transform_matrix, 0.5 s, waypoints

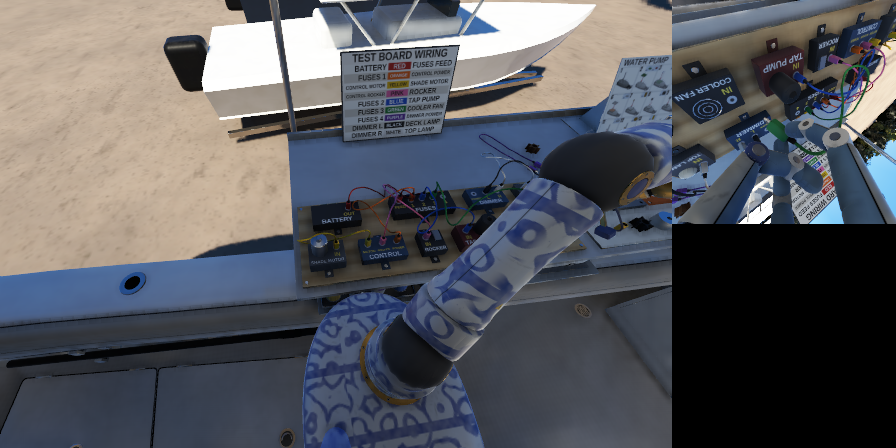R 331 -397 177, 41 47 -78, 53 58 62, 19, tips 0 28 101, 12 3 144, -11 3 144. Base. Head -8 55. Camera 12 141 649, 57 -8 -82, -14 -99 0
matrix: -0.744 0.525 0.413 0.331 0.668 0.581 0.465 -0.397 0.004 0.622 -0.783 0.177; gripper: 0.019; thumb: 0.000 0.028 0.101; index: 0.012 0.003 0.144; middle: -0.011 0.003 0.144
base: 0.000 0.000 0.000
head: -0.141 0.958

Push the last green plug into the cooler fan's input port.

matrix: -0.867 0.360 0.344 0.356 0.498 0.622 0.605 -0.424 0.004 0.696 -0.718 0.090; gripper: 0.016; index: -0.009 0.001 0.133; middle: 0.010 0.001 0.132
base: 0.000 0.001 0.000
head: -0.141 0.955
